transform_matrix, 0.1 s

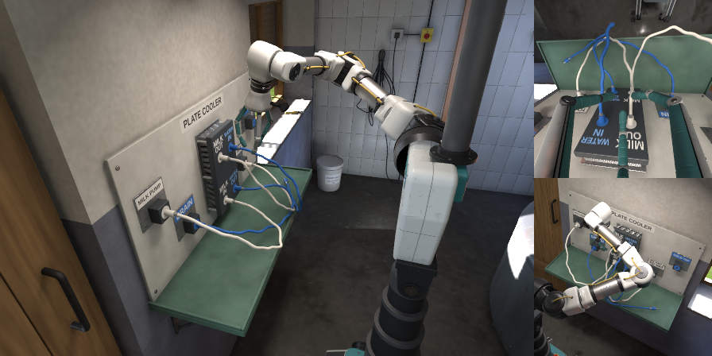R 528 -161 338, 24 -10 -97, 45 89 2, 37, tips 0 -25 200, 21 12 200, -22 12 200. Base. Camera 99 709 782, 35 -79 -50, -92 -38 -4
matrix: -0.858 0.454 0.239 0.528 0.444 0.891 -0.100 -0.161 -0.258 0.020 -0.966 0.338; gripper: 0.037; thumb: 0.000 -0.025 0.200; index: 0.021 0.012 0.200; middle: -0.022 0.012 0.200
base: 0.000 0.000 0.000

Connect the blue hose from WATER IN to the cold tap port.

matrix: -0.789 0.567 0.237 0.523 0.542 0.824 -0.165 -0.237 -0.289 -0.001 -0.957 0.319; index: 0.022 0.013 0.199; middle: -0.021 0.012 0.199
